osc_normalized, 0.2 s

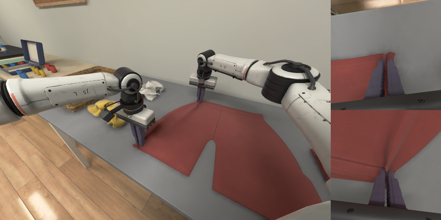R 649 -432 798, 17 -18 -97, 76 65 1, 5. L 469 -39 795, 1 -1 -100, 76 65 0, 8. Base. Head -20 37. Camera 150 -29 1183, 75 -27 -60, -34 -94 0

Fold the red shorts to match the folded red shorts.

[-0.003, -0.004, 0.019, 0.000, 0.000, 0.000, 1.00, -0.004, -0.005, 0.037, 0.000, 0.000, 0.000, 0.91, 0.000, 0.000, 0.000, 0.000, 0.000]
